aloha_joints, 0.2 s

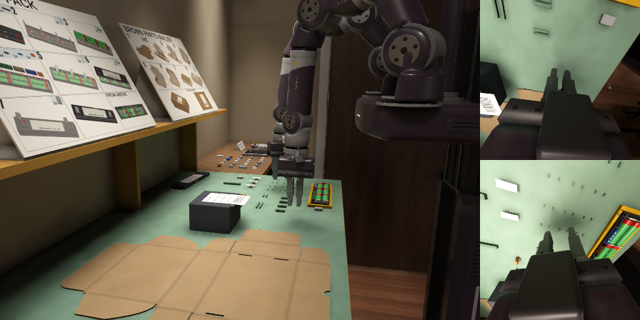R joints 8 32 59 79 -5 9 62, 381 -235 55, 1 -1 -100, -90 -43 0, 33. L joints -29 26 66 85 -2 4 -60, 305 53 57, 0 0 -100, -100 1 0, 13. Torso joints 802. Base. Camera 226 1053 384, 23 -95 -21, -97 -23 1
[-0.507, 0.452, 1.147, 1.476, -0.030, 0.070, -1.042, 0.14, 0.133, 0.562, 1.036, 1.381, -0.084, 0.153, 1.075, 0.35, 0.802, 0.000, 0.000, 0.000]

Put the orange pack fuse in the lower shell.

[-0.507, 0.452, 1.147, 1.476, -0.028, 0.070, -1.044, 0.14, -0.008, 0.633, 0.965, 1.305, -0.008, 0.232, 1.272, 0.35, 0.802, 0.000, 0.000, 0.000]
